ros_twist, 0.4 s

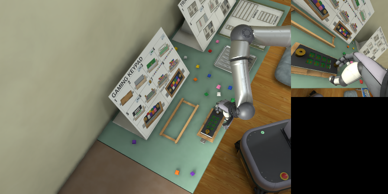R 449 -45 51, 2 -1 -100, 25 -97 1, 37, tips 12 13 104, 20 62 104, 5 64 104, -8 34 55. Base. Camera 816 547 1312, -4 -53 -85, -97 24 -10

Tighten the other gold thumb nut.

twist: {linear: {x: -0.013, y: -0.010, z: 0.031}, angular: {x: 0.02, y: 0.02, z: 0.78}}
gripper: {position: 0.044}
thumb: {thumb_x: 0.000, thumb_y: 0.000, thumb_z: 0.000}
index: {index_x: 0.002, index_y: 0.001, index_z: 0.000}
middle: {middle_x: 0.000, middle_y: 0.003, middle_z: 0.001}
ring: {ring_x: 0.000, ring_y: 0.000, ring_z: 0.000}
cmd_vel: {linear: {x: 0.000, y: 0.000}, angular: {z: 0.000}}
